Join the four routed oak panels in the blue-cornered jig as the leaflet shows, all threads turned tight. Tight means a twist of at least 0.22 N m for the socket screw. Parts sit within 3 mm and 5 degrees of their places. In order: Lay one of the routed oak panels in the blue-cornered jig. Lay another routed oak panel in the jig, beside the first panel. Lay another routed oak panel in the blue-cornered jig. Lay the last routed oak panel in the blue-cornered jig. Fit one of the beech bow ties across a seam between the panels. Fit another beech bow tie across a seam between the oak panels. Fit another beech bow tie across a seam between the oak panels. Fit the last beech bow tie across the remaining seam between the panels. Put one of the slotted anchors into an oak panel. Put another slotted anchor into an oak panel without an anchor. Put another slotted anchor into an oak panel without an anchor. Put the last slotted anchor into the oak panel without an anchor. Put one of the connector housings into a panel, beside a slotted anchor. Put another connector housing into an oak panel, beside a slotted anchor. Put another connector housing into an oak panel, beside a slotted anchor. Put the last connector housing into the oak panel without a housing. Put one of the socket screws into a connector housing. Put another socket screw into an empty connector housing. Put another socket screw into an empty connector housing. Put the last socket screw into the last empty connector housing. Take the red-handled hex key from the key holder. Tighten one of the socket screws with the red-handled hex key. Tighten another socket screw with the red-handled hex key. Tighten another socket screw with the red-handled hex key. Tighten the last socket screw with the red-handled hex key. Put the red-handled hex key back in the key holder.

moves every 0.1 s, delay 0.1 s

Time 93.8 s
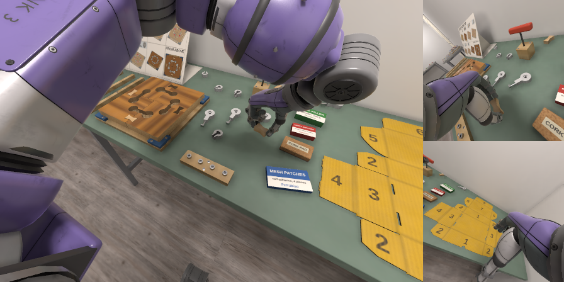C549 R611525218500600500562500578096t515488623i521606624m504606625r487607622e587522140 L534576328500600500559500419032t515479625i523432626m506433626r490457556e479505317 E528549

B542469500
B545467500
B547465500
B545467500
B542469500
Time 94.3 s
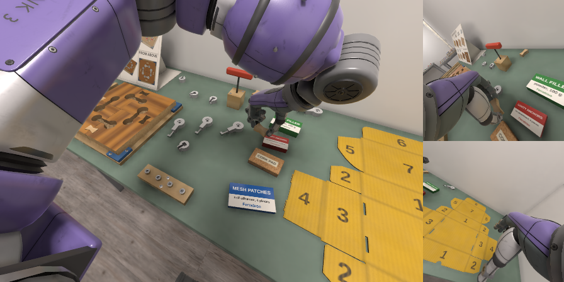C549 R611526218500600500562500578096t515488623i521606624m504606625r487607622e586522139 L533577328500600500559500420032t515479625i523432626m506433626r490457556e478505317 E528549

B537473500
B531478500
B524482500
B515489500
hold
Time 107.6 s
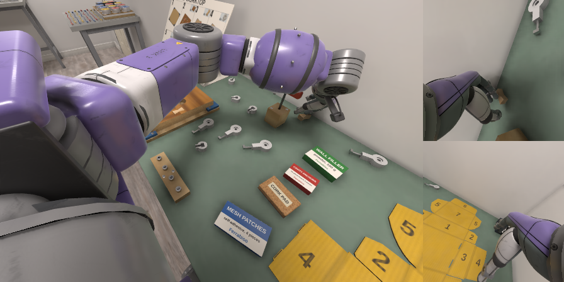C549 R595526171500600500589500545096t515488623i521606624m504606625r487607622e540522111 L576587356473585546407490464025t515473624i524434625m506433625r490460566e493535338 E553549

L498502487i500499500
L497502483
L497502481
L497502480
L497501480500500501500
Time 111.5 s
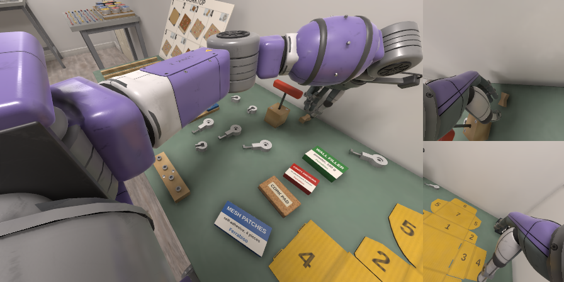C549 R595525171500600500589500545096t515488623i521606624m504606625r487607622e540522111 L579581350478597494485490402025t515473624i524433625m506433625r490460566e510535328 E553549

L499513500
L499515500
L499514500
L500510497
L502504494
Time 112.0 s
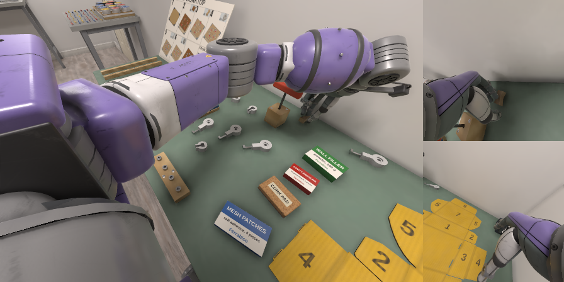C549 R595525171500600500589500545096t515488623i521606624m504606625r487607622e540522111 L578587350478597494484490402025t515473624i524433625m506433625r490460566e509538329 E553549

L503503487
L504504482e504498497
L504503480e506499496
L504500481
L504499481
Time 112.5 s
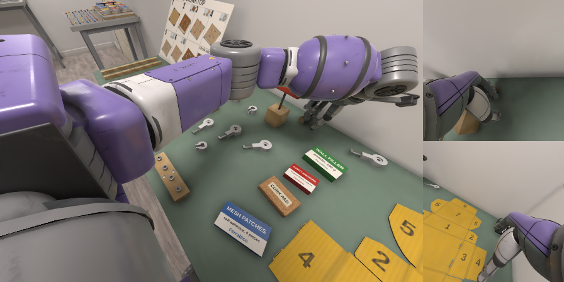C549 R595526171500600500589500545096t515488623i521606624m504606625r487607622e540522111 L580589343478597494484490402025t515473624i524433625m506433625r490460566e511539327 E553549

L505500481
L505500481
L504500482
L504500483
L503499487
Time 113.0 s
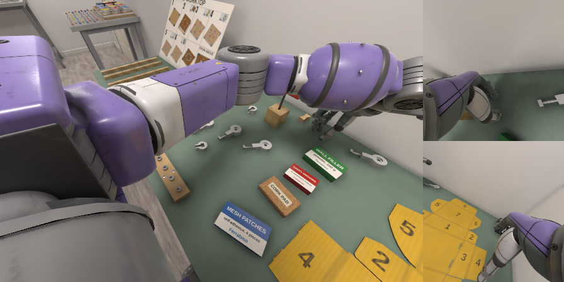C549 R595526171500600500589500545096t515488623i521606624m504606625r487607622e540522111 L582589333478597494484490402025t515473624i524433625m506433625r490460566e514540324 E553549

L502493492
L501486498
L500482500e501488501
L500484500e502484501
L500490500
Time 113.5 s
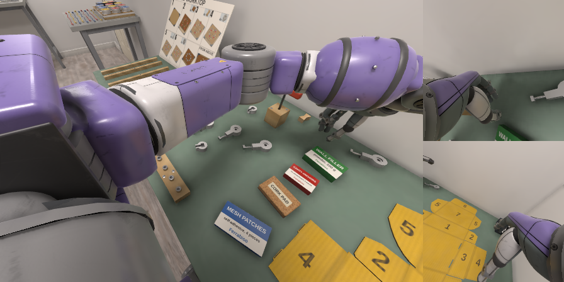C549 R595526171500600500589500545096t515488623i521606624m504606625r487607622e540522111 L583584329478597494484490402025t515473624i524433625m506433625r490460566e516537323 E553549

hold
hold
hold
hold
L500493500e501493500
L500485500e499482501
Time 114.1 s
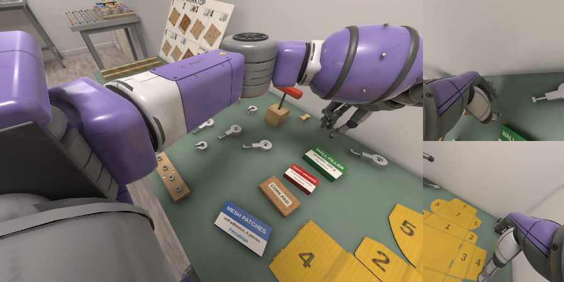C549 R595526171500600500589500545096t515488623i521606624m504606625r487607622e540522111 L583581329478597494484490402025t515473624i524433625m506433625r490460566e516535324 E553549

L500473501e501473500
L499463501e499464499
L498456500500501501500e498458498
L495454501500503501500e495456496
L488454502500507502500e485454499
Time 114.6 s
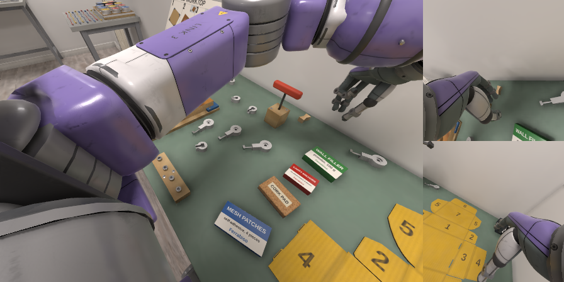C549 R595526172500600500589500545096t515488623i521606624m504606625r487607622e540523111 L583563329477597494483490402025t515473624i524433625m506433625r490460566e516519323 E553549

L480458505500511504500e477462504
L469473509502519506500e468476514
L462492513503526508500e457490523
L468500519504531509500
L481501523505533509500
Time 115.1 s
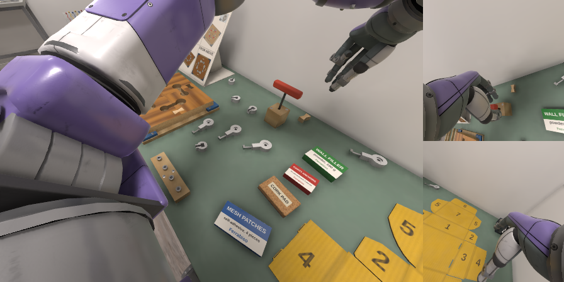C549 R595526172500600500589500545096t515488623i521606624m504606625r487607622e540522111 L568548335468594507452490413025t515473624i524433625m506433625r490460566e501503329 E553549

L498501526506533509500
L511502529507532508500
L522507529507529506500
L527515526507524504500
L522529519505517502500
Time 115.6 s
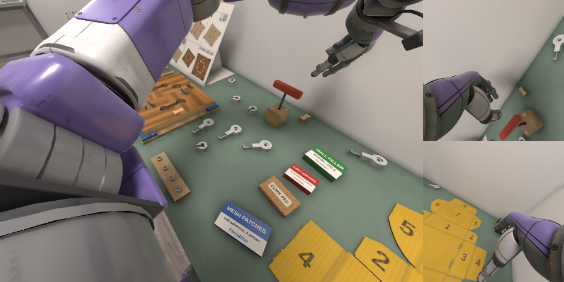C549 R595526171500600500589500545096t515488623i521606624m504606625r487607622e540522111 L571550351468587538413489452025t515473624i524433625m506433625r490460566e491506334 E553549

L513540511503509501500
L506544506502504500500
L504541502501502500500e504516502
L502537500
L501536500500501500500
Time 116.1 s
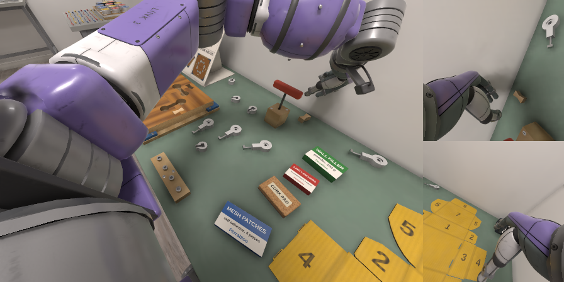C549 R595526172500600500589500545096t515488623i521606624m504606625r487607622e540522111 L577571355472584546408489463025t515473624i524433625m506433625r490460566e494516336 E553549

L500527500
L499519501
L499510500
hold
hold
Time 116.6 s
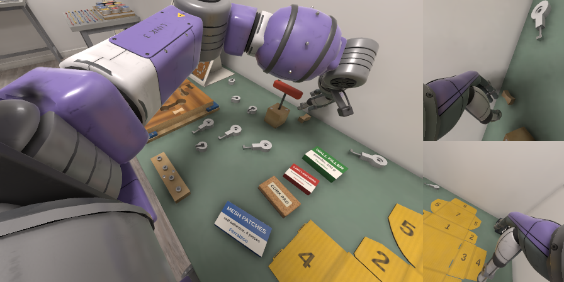C549 R595526171500600500589500545096t515488623i521606624m504606625r487607622e540522111 L577582356472584546407489464025t515473624i524433625m506433625r490460566e495522336 E553549

L500500500
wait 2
L498506498
L496513497
L497515498
L499512498
L499508494e500501500
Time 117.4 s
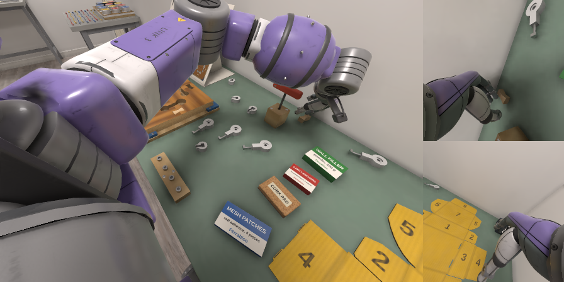C549 R595526171500600500589500545096t515488623i521606624m504606625r487607622e540522111 L576586355472584546407489464025t515473624i524433625m506433625r490460566e494524337 E553549

L499503490e502497499
L498503484
L498502481
L497502479i501498501
L497502479
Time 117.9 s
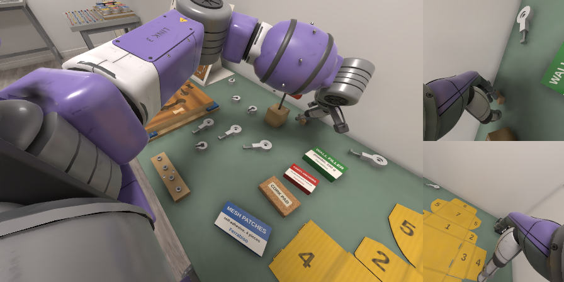C549 R595526171500600500589500545096t515488623i521606624m504606625r487607622e540522111 L575587349473584547407490464024t515473624i523435625m506433625r490460566e495524337 E553549

L498502479i501497501
L498501480
L498500481i499500500
L498499484
L499493490
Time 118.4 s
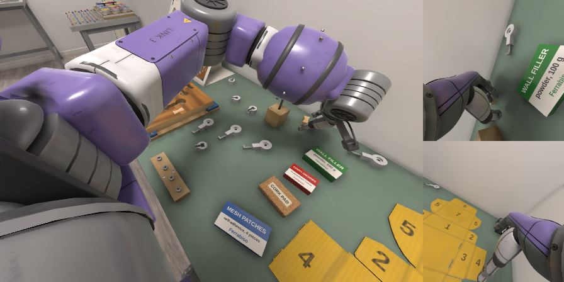C549 R595526171500600500589500545096t515488623i521606624m504606625r487607622e540522111 L574588338472584546407489464026t515473624i524432626m506433625r490460566e497524336 E553549

L500487497e500489499
L500483500i501501500
L500483500
L500489500
hold
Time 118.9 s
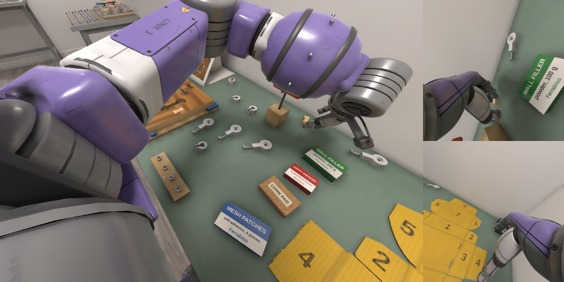C549 R595525171500600500589500545096t515488623i521606624m504606625r487607622e540522111 L574581335472584546407489464025t515473624i524433626m506433625r490460566e497520335 E553549

hold
hold
hold
L500492500t500506500i500494500m500494500
L501486502499498499500t500511500i500488500m500489500
L503486507496492496500t500514500i500485500m500486500
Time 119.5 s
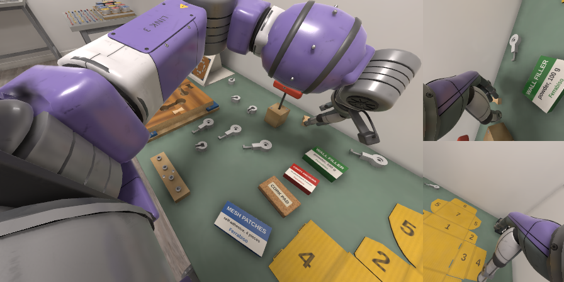C549 R595525171500600500589500545096t515488623i521606624m504606625r487607622e540522111 L574578335472584546407489464031t515476624i524430626m506430625r490460566e497519335 E553549

L504491513493485493500
L506497519491479489500
L507502524490474486500e500507501
L508505525490472484500e500508501
L507507524492472483500e500509501
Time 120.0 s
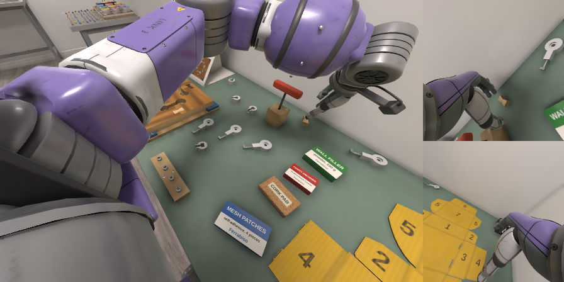C549 R595526171500600500589500545096t515488623i521606624m504606625r487607622e540522111 L577576344477595523425497434055t515488624i524418626m506418625r490460566e497520336 E553549

L505512519495478486500e498513502
L504517514497484489500e498515502
L502519508499491493500e500512501
L501515503500497497500
L500511500
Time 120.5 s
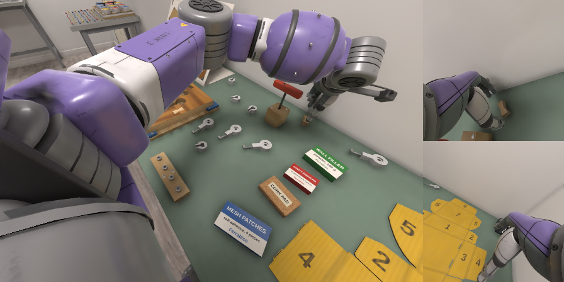C549 R595526171500600500589500545096t515488623i521606624m504606625r487607622e540523111 L580584351492599510450504414056t515488624i524418626m506418625r490460566e496526336 E553549

hold
hold
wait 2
L500505500500498500500t500493500i500505500m500505500
L500511500500497500500
L500514500i500505500m500505500
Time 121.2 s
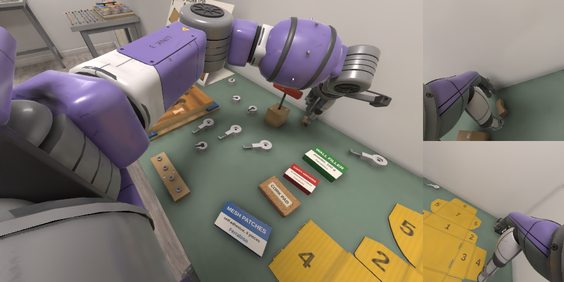C549 R595526171500600500589500545096t515488623i521606624m504606625r487607622e540522111 L580586351492599510450504413053t515487624i524418626m506419625r490460566e497528336 E553549

L500513500500499500500t500496500i500506500m500505500
L500509500t500497500i500506500m500504500
Lt500497500i500506500m500505500
Lt500497500i500506500m500504500
Lt500496500i500506500m500504500
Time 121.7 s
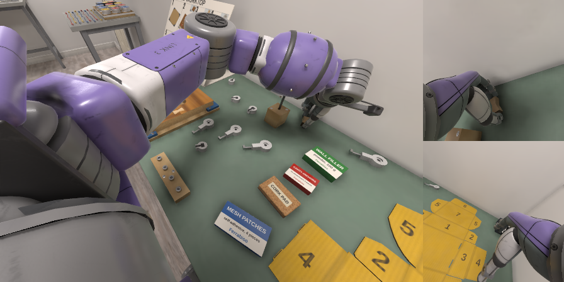C549 R595526171500600500589500545096t515488623i521606624m504606625r487607622e540522111 L580592351491599509452504412037t515480624i524428626m506427625r490460566e498531336 E553549

Lt500501500i500506500m500504500
Lt500499500i499502499m501500500
Lt501494499i499503499m500501500r500500499
Lt501488498i499504499m500503499r500500497
Lt501486497i499506498m500505498
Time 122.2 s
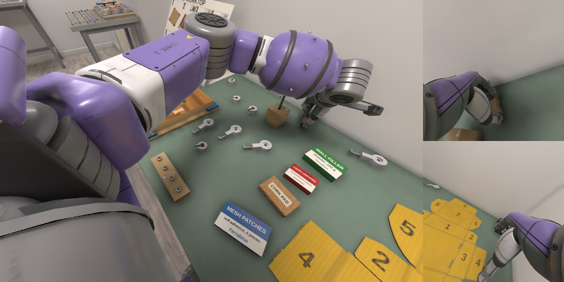C549 R595526171500600500589500545096t515488623i521606624m504606625r487607622e540522111 L580592351491599509452504412034t515480625i524432626m506430625r490460566e498531336 E553549

Lr500500497
Lt501488498i499508499r500500497
Li499508499
L500499500r500500497
L500492500
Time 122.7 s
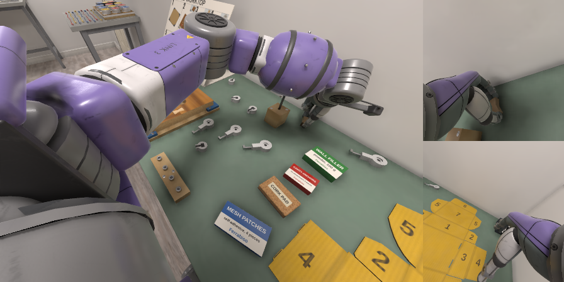C549 R595526171500600500589500545096t515488623i521606624m504606625r487607622e540522111 L580592351491599509452504412032t515478624i524432626m507430625r490460561e498531336 E553549

L500483500r500499497
L500471500
L500462500e498479500
L500456500r500499498
L499455500
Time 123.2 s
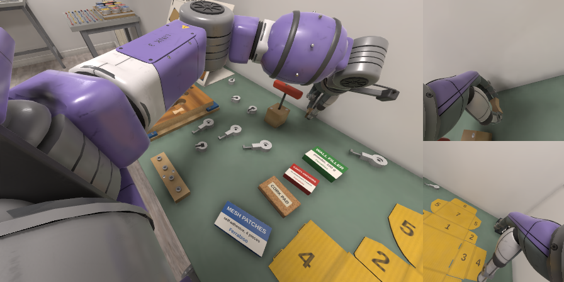C549 R595526171500600500589500545096t515488623i521606624m504606625r487607622e540522111 L580582351492599509452504412032t515478624i524432626m507430625r490459558e497525336 E553549

L496456501500499501500
L491456504500497500500
L481460509500493500500e487479501
L469464514500489500500
L459472518500486500500
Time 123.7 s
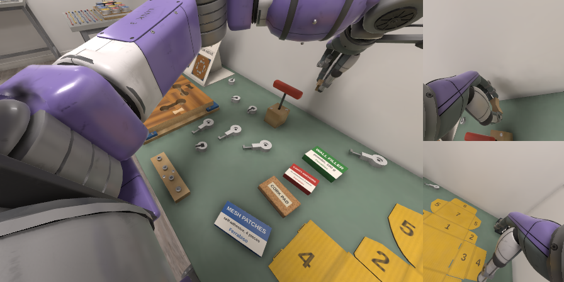C549 R595526171500600500589500545096t515488623i521606624m504606625r487607622e540523111 L577559352491599509455504411032t515478624i524432626m507430625r490458556e493515336 E553549

L453481521500485500500
L448489523500483501500
L446494524500482501500e465498506
L443497525500481501500
L441500525500480501500
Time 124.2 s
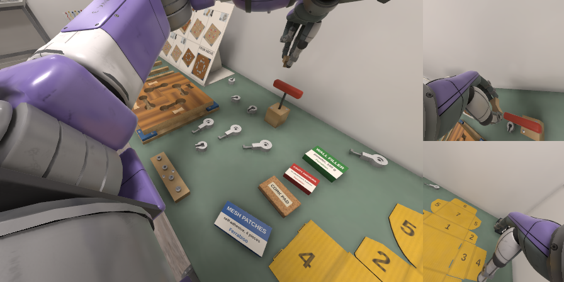C549 R595525171500600500589500545096t515488623i521606624m504606625r487607622e540522111 L549546364489599506485505401032t515478624i524432626m507430625r490458556e476511340 E553549

L441500526500480500500
L443500525500481500500
L443500525500481501500e468506499
L443500525499481501500e468505497
L444502525500481500500e471505496
